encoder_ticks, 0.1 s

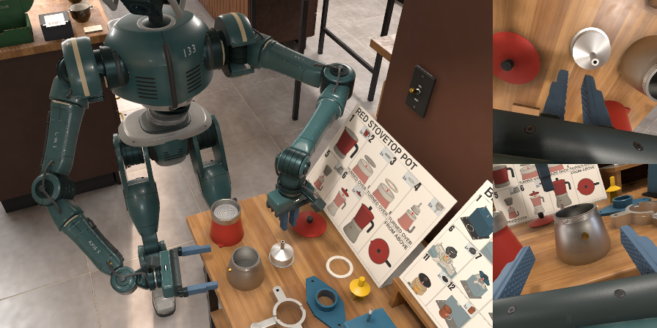R joints 42 27 -65 58 -21 55 -116, 524 -28 57, 15 99 -1, 99 -15 -1, 102. L joints 86 39 -96 90 -93 81 -119, 504 193 111, 0 0 -100, 18 -98 0, 18. Torso joints 412. Base. Camera 1219 -190 1035, -70 26 -67, 35 94 0
2524,2353,1309,2711,1806,2679,728,102,3025,2495,953,3068,989,2971,698,18,412,0,0,2048

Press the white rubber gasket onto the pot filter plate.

2524,2353,1309,2710,1806,2680,728,102,3016,2494,956,2956,994,2965,593,18,412,0,0,2048
